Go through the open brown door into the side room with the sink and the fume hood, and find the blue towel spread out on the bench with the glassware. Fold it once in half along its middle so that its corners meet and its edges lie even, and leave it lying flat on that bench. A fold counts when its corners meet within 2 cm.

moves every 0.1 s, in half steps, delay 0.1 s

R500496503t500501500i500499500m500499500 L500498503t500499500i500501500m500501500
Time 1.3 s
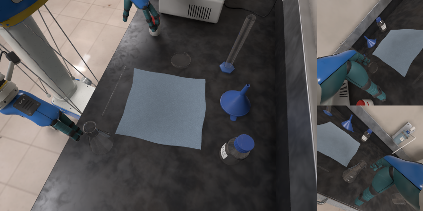C562 R434622300500600500591500458096t515488623i521606624m504606625e334603307 L484620399500600500409500542096t515512623i521394624m504394625e477591490

R506486503t500512501i500488501m500488500 L504498498t500489501i500512501m500512500
R517470505500498500500t500511501i500487501 L514498488500498500500i500513501
R540456510500494500500t500514501i500487501m500488500 L526500475500496500500t500485501i500513501m500512500
R568452514500492500500t500513500i500488500m500488500 L540502463500492500500t500487500i500512500m500512500
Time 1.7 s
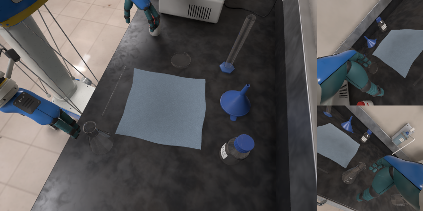C562 R436619301500600500591500459081t515498624i521594625m504596625e336602306 L486620397500600500409500541082t515502624i521406625m504404625e477591489

R593462515499492499500t500512500i500489500m500488500 L546506456499492499500t500487500i500511500m500512500
R605476516499492499500t500510500i500491500m500488500 L549510453499490499500t500495500i500510500m500512500
R605494516500492500500t500506500i500498500m500498500 L546514456499492499500t500495500i500504500m500505500
R605506519500490500500t501520498i500490499m500495499 L545516457499492499500t500496500i500503500m500504500
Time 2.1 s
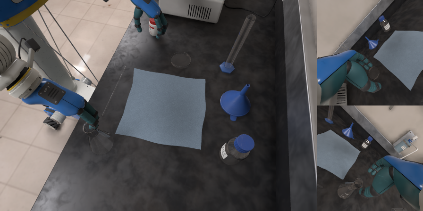C562 R453614303500600500593500463055t515512624i521581626m504582625e353600303 L495622389500600500407500536056t515490624i521419626m504418625e478591481

R601518520499490499500t500504500i500496500m500498500 L542522457499492499500
R600528519500490497500t501516497i500487498m500491498 L541528459499490499500i500504500m500502500
R596538518500492497500t499492500i500504500m500499500 L540532460499492499500t500491499i500507499m500504499
R594548516500492497500i500505500 L538538465499492499500t500499500i500499500m500500499e496504461
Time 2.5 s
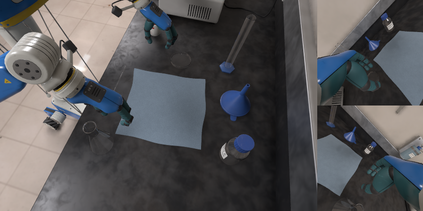C562 R473618306499600500595501469034t516525623i521572625m504577624e371600305 L503627380500600500405500531049t515486624i521422626m504421625e478592472

R588558516499492499500t499489501 L536544467499492499500t500501500i500497500m500499500
R584566515499492499500t500495501 L531548472499490499500
R575574513499492499500 L526552475499492499500
R568580512498492496500 L520556478499492499500
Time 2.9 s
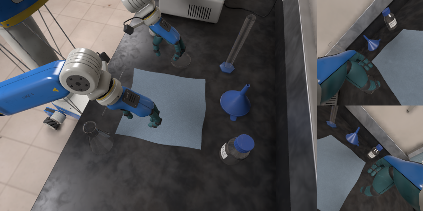C562 R490629308499600500597501474049t515515624i521579625m504579625e385603310 L510636374500600500403500525049t515485624i521421625m504421625e477593465

R554580509500492497500 L515556484499492499500
R541574508500492497500 L511550491500492500500
R526560505 L506540497
R517546505499496499500 L501528499499496499500
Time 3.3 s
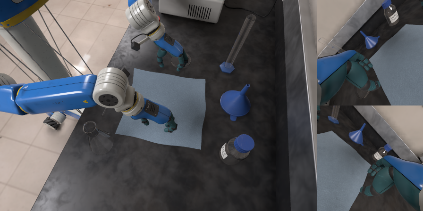C562 R500644309500600500598500480050t515514625i521579625m504579625e393605317 L513646370500600500402500521050t515485624i521421625m504421625e474597460

R507528504499498499500 L499516501
R502512504
L497500503
hold
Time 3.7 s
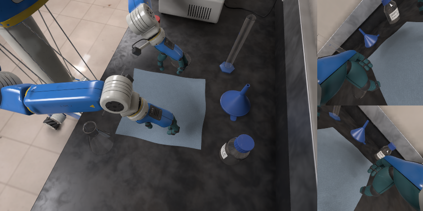C562 R502650309500600500598499481050t515514625i521579625m504579625e395607319 L513649370501600500402501519050t515485624i521421625m504421625e473599459

hold
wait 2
R497494503 L497494503
R497492503
L499494504
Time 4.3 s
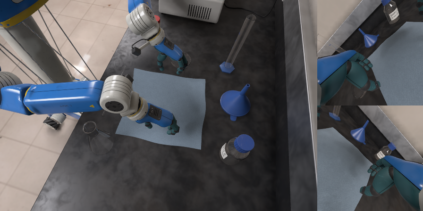C562 R502649310501600500598499481050t515514625i521579625m504579625e395607319 L513649370501600500402501519050t515485624i521421625m504421625e473599459

hold
hold
hold
R499516499 L497516500
R498536496 L497534497
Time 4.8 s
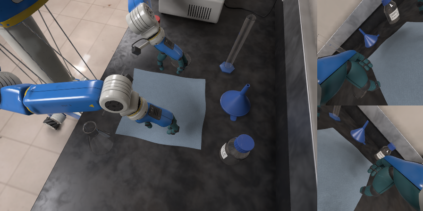C562 R502649310501600500598499481050t515514625i521579625m504579625e394607319 L513649370501600500402501519050t515485624i521421625m504421625e473599459

R498552496 L498550496
R498550496 L500550497e490512485
R497544497 L500544500
R497534500 L499534501500500500500
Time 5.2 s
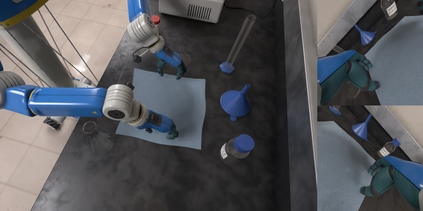C562 R502658308501600500598499481050t515514625i521579625m504579625e395609321 L513659369501600500402501519050t515485624i521421625m504421625e471602457

R499524501 L497524503
R500516503 L499516501
R499508501 L497510503
hold
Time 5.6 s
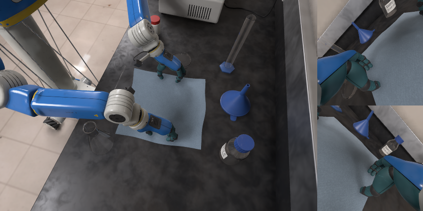C562 R501662308501600500598499481050t515514624i521579625m504579625e395610322 L513662369501600500402501519050t515485624i521421625m504421625e470603456

hold
Rt501499500 L501510501
Lt500502501
hold
Rt501504500i500498500m500499500 L500508503t500496500i500502500m500501500
R500506500t501512499i500493500m500497500 L500506503t501488498i500507499m500503499
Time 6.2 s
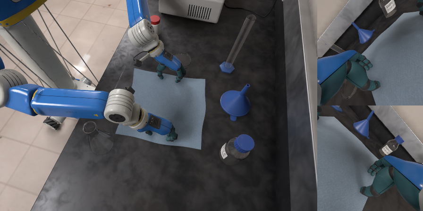C562 R501662308501600500598499481049t515515624i521579625m504579625e396610323 L513662369501600500402501519049t515485625i521421625m504421625e470603456

R499504501t502519497i500488499m500494499 Lt501481497i500512498m500506499
Rt502521496i500488498m500494499 Lt502480496i500513498m500507499
Rt501516497i500489498m500493499 Lt501485497i500511499m500507500
Rt500505499i500494499 Lt500494499i500506499m500505500
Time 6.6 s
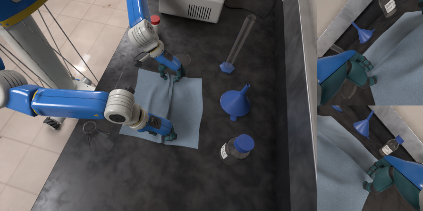C562 R502663308501600500598499481022t516533621i521568624m504573624e395611323 L513663369501600500402501519022t516467621i521432624m504427624e470603456

Rt499484503i500509502m500503502 Lt499501501i500502500
Ri500513502m500506502 Lt499505502i500500501m500502501
Rt499488502i500511502m500504502 Li500499501m500501501
Rt499495501 Lt500507502i500497501m500499501
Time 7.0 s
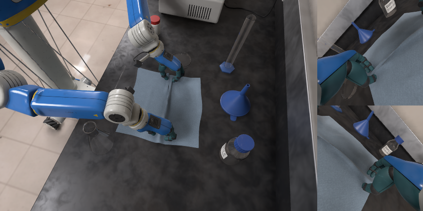C562 R501662308501600500598499481035t516524623i521574625m504573625e395611323 L513663369501600500402501519017t516466622i521435624m504432624e470604456

R500504500t500500501i500502501m500501501 Lt500510502i500494501m500497501
Rt500506500i500496500m500499500 Lt500511502i500493501m500496501
Rt500511499i500492499m500497499 Lt499511502i500493501
Rt501512498i500491498m500495499 Lt499510501m500497501
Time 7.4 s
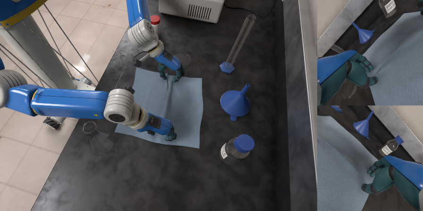C562 R501662308501600500598499481034t516525624i521574626m504573625e395611323 L513662369501600500402501519028t516473624i521430625m504429625e470603456

Rt500507499 Lt499509501i500497501
Rt500502500i500498500 Lt499508501
Rt499499500 Lt500497500i500502500m500501500
Rt499498501 Lt501487498i500507498m500504499
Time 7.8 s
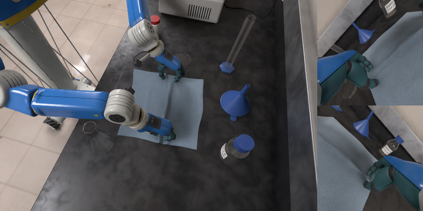C562 R501662308501600500598499481020t516533623i521567624m504569624e395611323 L513662369501600500402501519037t515479624i521427626m504428625e470603456

R499504501t500503500i500497500m500498500 Lt502479495i500512497m500506498
R499504501500500500500t500508498i500494499m500496500 Lt502480495i500512497m500506498
Rt501513496i500491498m500494499 Lt501486496i500508498m500505499
Rt501513496i500491498m500494499 Li500505499m500504500
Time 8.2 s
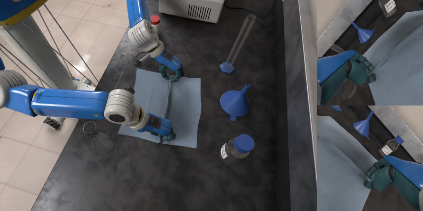C562 R502663308501600500598498481012t516537622i521563624m504566624e395611323 L513663369501600500402501519008t517459620i521439623m504434623e470604456

Rt501509497i499493498m500495499 Lt500496499i500504499m500503500
R496502502500500500500t500506498i499495498m500496499 L497502503500500497500t500497500i500504500m500503501
Ri500495498 Lt500496499m500503500
Rt501506498i500494499m500498500 Lt500495499i500505499m500503500
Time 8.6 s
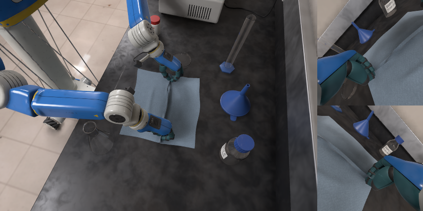C562 R502663308502600500598498481000t516545620i520559623m504560623e395611323 L513663369502600500402502519000t517456620i521442623m504439623e470604456

R497502500500500500500m500498500 Lt500494499i500506499m500503500
Lt500494498m500503500
R497502500499500499500t501507498i500493498m500498500 L497502503500500500500t500493498i499507498m500503500
Rm500498500 Lt500492497i499508497m500503499
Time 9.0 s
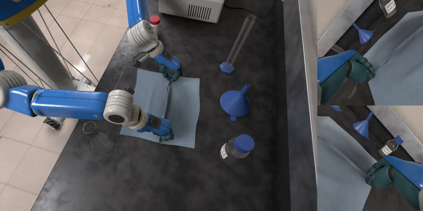C562 R502663308503600500598497481000t516545620i521558624m504558623e394611323 L513663369502600499402503519000t517455621i521442624m504442623e470604456

Rt501508497i500492498m500498500 L497504503501500499500
R499502501500500500500t500509497m500497500 Lm500502500
Ri499491497m500497499 L500504503i500509497
R499504501 Lt501492497
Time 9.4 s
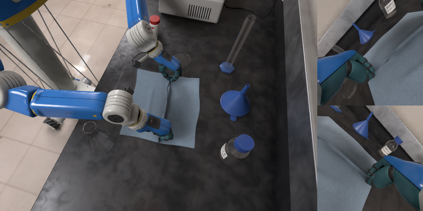C562 R502663308504600499598496481000t517545621i521558624m504556624e394611322 L513663369504600500402504519000t516455621i521442624m504444623e470604456

Rt500510496i499491497m500497499 Lt501491497m500502499
hold
Rt501509497m500498500 Lt500492497i499508497
R499502501500500503500t500501499i500496498m500501500 L500502503500500503500t499500500i500504499m500499501
R499502501502500504500t499489502i500504500m500507501 Lt499512503i500496501m500493502
Rt499484503i500506501m500508501 L500502503502500504500t499516503i500494501m500491502
R499500501500500503500t499481503i500510502m500510502 L500502503t499520503i500489502m500489502
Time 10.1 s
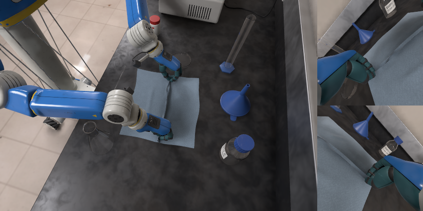C562 R502663308503600499598497481000t516543622i521558624m504557624e394611323 L513663369503600499402503520000t516456622i521443624m504443624e470604456

Rt499483502i500510501m500509501 Lt499519502i500489501m500490501
R497502500500500503500t499483501i500511500m500508500 Lt499519501i500489500m500489500
Rt500486501m500504500 Lt499515500i500490500m499491500
Rt500486500m500505500 Lt500515500i500490500m499490500
